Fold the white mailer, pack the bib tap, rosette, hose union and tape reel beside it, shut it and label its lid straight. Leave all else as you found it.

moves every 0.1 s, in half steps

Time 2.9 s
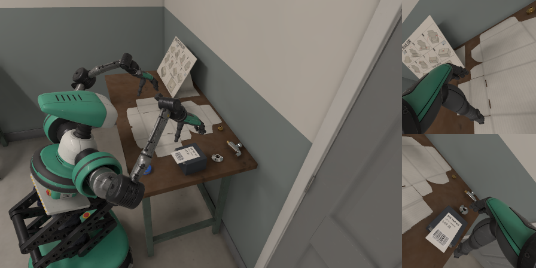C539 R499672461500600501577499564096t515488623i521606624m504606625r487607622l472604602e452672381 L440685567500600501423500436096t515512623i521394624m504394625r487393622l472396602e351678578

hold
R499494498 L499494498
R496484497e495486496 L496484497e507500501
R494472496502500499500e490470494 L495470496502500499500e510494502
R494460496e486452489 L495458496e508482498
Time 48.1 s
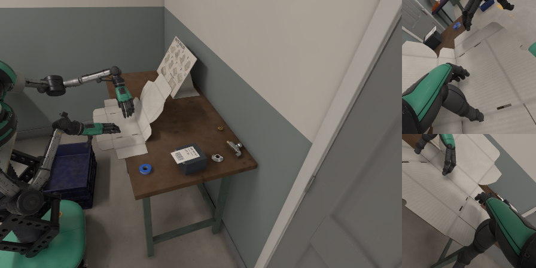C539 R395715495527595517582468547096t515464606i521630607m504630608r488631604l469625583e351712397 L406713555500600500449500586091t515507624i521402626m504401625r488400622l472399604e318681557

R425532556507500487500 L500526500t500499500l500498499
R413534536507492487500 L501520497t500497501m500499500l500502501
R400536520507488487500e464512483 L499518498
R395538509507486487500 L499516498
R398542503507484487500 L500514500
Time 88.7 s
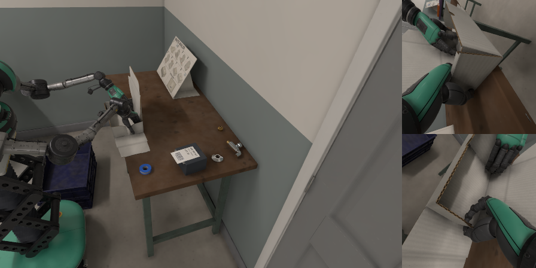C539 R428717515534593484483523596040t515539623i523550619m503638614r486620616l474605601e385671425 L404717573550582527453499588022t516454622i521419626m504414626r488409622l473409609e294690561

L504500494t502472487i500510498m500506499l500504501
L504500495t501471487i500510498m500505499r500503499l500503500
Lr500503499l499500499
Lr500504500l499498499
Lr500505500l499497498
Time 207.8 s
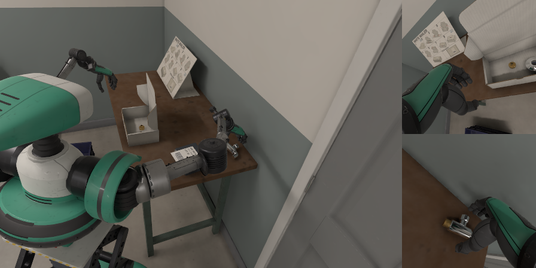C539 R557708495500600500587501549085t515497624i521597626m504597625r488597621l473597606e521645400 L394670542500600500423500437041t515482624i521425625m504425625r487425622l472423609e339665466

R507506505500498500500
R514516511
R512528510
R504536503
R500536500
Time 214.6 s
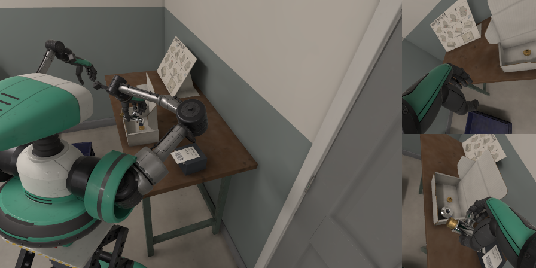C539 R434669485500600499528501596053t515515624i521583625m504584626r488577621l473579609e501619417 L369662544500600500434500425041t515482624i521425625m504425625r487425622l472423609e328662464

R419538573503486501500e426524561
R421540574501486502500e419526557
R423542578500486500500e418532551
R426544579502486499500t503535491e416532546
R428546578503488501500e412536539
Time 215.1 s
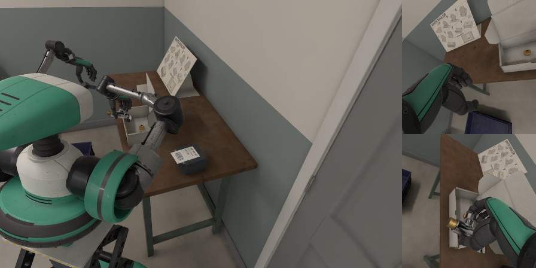C539 R414679504500600498516502599054t515515624i521583625m504584626r488577621l473579609e480626431 L369662544500600500434500425041t515482624i521425625m504425625r487425622l472423609e328662464

R428546580503488501500e408556536
R435542574503488501500e413566527
R458534546e441556517
hold
hold
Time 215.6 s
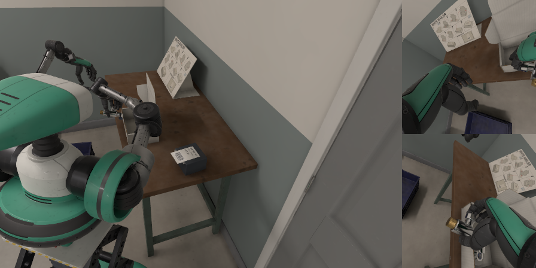C539 R401689519500600499509501600054t515515624i521582625m504584626r488577621l473579609e463638436 L369662545500600500434500425041t515482624i521425625m504425625r487425622l472423609e328662464

hold
hold
hold
hold
B500503497
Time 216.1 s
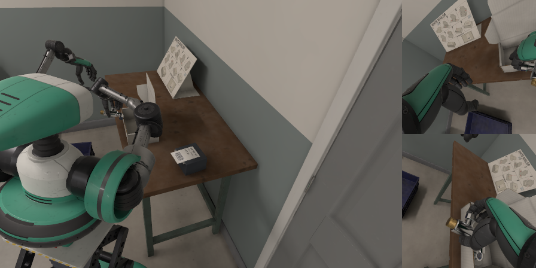C539 R402689519499600500509501600054t515515624i521582625m504584626r488577621l473579609e464638436 L369662544500600500434500425041t515482624i521425625m504425625r487425622l472423609e328662464

B500507492
B499513486
Rt504535490 B499519480
B498525474
R496498500 B498531468
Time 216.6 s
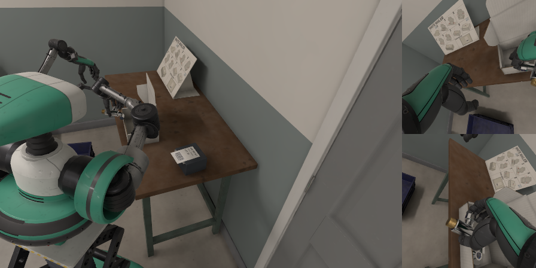C539 R403688520499600500515500599054t516515624i521582625m504584625r488577621l473579609e460638435 L372662548500600500430500428041t515482624i521425625m504425625r487425622l472423609e326662470

B498535463
B499540458
B499544453
B499548449
B498551446
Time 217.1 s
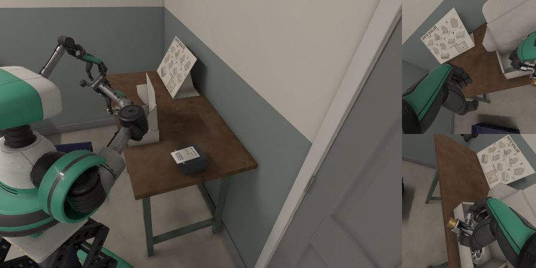C539 R406689524499600500529500596053t516515624i521582625m504584625r488577621l473579609e449638431 L379662556500600500420500440041t515482624i521425625m504425625r487425622l472423609e322662486

B498554443
B498557440
B499559437
B499561436
B499562435
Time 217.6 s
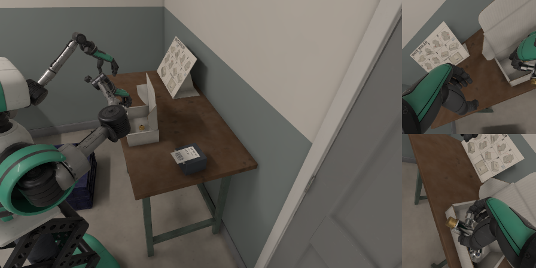C539 R411688529499600500549500587053t516515624i521582625m504584625r488577621l473579609e434638429 L391662566500600500409500458041t515482624i521425625m504425625r487425622l472423609e321662509

B499562435
B499561435
B499560436
B499559437
B499557439
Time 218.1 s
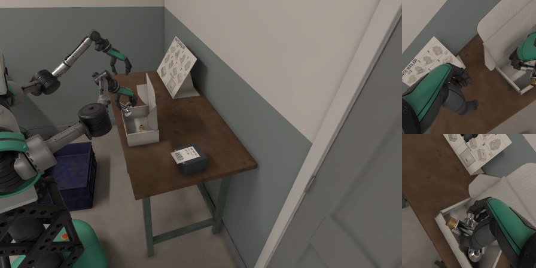C539 R417688533499600500567500574053t516515624i521582625m504584625r488577621l473579609e417638431 L406662574500600500402500479041t515482624i521425625m504425625r487425622l472423609e325662534

B499555442
B499552445
Rt501535490 B498549448
B498545452
B498541457
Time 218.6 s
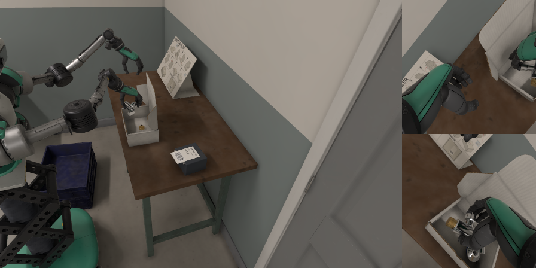C539 R423689536499600500580501560053t516515624i521582625m504584626r488577621l473579609e404638435 L420662578500600500400500498041t515482624i521425625m504425625r487425622l472423609e333662554

B499536462
B499531468
B499525473
B499520479
B499514484
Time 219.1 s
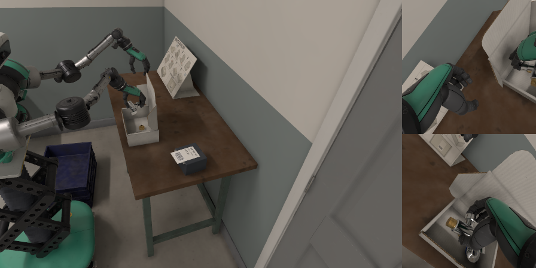C539 R427689537499600500586501551053t515515624i521582625m504584626r488577621l473579609e396638438 L428662579500600500400500508041t515482624i521425625m504425625r487425622l472423609e339662564

B499509491
hold
hold
hold
hold
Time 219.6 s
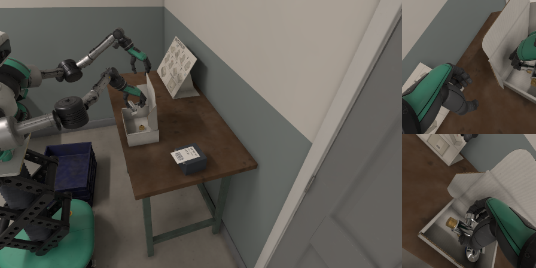C539 R427689537499600500587500550053t515515624i521582625m504584626r488577621l473579609e395638439 L429662578500600500401500511041t515482624i521425625m504425625r487425622l472423609e340662566

hold
hold
R501516497e504518498
R504534495499502498500e504536498
R504532494
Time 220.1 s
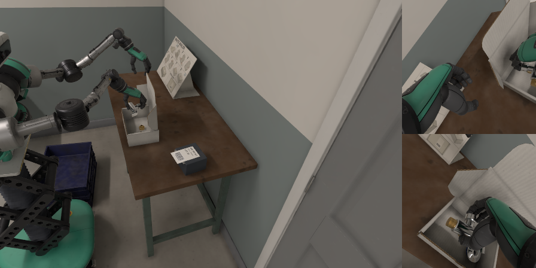C539 R428692536500600500587500549053t515515624i521582625m504584626r488577621l473579609e396642439 L429662578500600500401500510041t515482624i521425625m504425625r487425622l472423609e340662566

hold
hold
hold
R499538503e497530499
R501578502e496556502
